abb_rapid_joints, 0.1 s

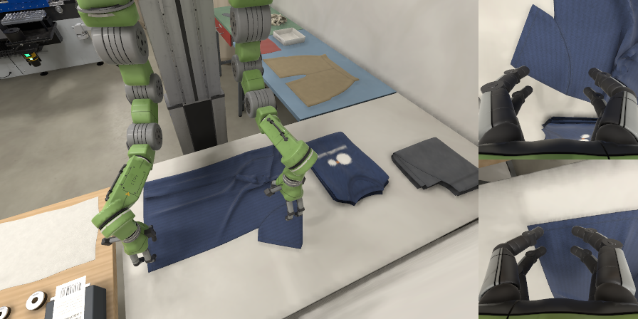R joints 19 -10 52 58 136 125 -55, 476 -336 51, 0 0 -100, -99 15 0, 43, tips 18 -30 146, 18 29 146, -18 29 146, -18 -29 146. L joints -5 -9 68 46 48 -131 53, 522 158 118, 0 0 -100, -100 0 0, 92, tips 18 55 147, 18 -53 147, -18 -53 147, -18 54 147. Torso joints 765. Base. Camera 804 -121 817, -59 22 -78, 37 93 -1
T_ROB_R: MoveAbsJ [19.4,-9.6,51.7,58.1,136.3,125.0,-54.7], vmax, fine, tool0;
T_ROB_R: g_MoveTo 42.6;
T_ROB_R: Set_thumb [18.2,-29.8,146.2];
T_ROB_R: Set_index [18.4,28.8,146.0];
T_ROB_R: Set_middle [-18.4,28.8,146.2];
T_ROB_R: Set_ring [-18.4,-29.1,146.3];
T_ROB_L: MoveAbsJ [-5.2,-9.2,68.1,45.5,47.6,-131.0,52.7], vmax, fine, tool0;
T_ROB_L: g_MoveTo 92.2;
T_ROB_L: Set_thumb [18.4,55.1,146.5];
T_ROB_L: Set_index [18.4,-53.1,146.6];
T_ROB_L: Set_middle [-18.4,-52.9,146.7];
T_ROB_L: Set_ring [-18.4,53.8,147.0];
Set_torso [765.1];
Set_base [0.0,0.0,0.0];

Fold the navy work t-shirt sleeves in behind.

T_ROB_R: MoveAbsJ [19.0,-8.9,51.0,57.8,136.8,123.9,-54.7], vmax, fine, tool0;
T_ROB_R: g_MoveTo 41.5;
T_ROB_R: Set_thumb [18.2,-30.8,146.2];
T_ROB_R: Set_index [18.4,29.8,146.0];
T_ROB_R: Set_middle [-18.4,29.9,146.1];
T_ROB_R: Set_ring [-18.4,-29.1,147.3];
T_ROB_L: MoveAbsJ [-5.0,-4.0,63.8,43.1,45.7,-128.1,50.6], vmax, fine, tool0;
T_ROB_L: g_MoveTo 83.3;
T_ROB_L: Set_thumb [18.4,49.1,146.5];
T_ROB_L: Set_index [18.4,-48.1,146.6];
T_ROB_L: Set_middle [-18.4,-47.9,146.7];
T_ROB_L: Set_ring [-18.4,49.8,147.0];
Set_base [0.2,-0.1,0.0];
